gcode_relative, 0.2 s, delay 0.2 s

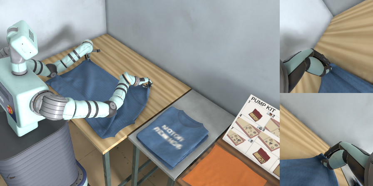R 739 -203 30, 36 -15 -92, 85 -36 39, 1, tips 15 36 102, 17 50 105, 3 48 105. L 619 304 32, -1 0 -100, -38 -93 0, 0, tips 15 -36 102, 18 -48 105, 3 -46 104. Base. Camera -207 -1027 1174, 52 49 -69, 72 -70 5

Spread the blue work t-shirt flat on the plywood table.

T1 G91 G1 X6.5 Y0.8 Z-0.5 A-0.4 B-0.6 C0.9 S0.3
T2 G91 G1 X5.0 Y0.3 Z-0.7 A0.0 B0.1 C-0.7 S0.0
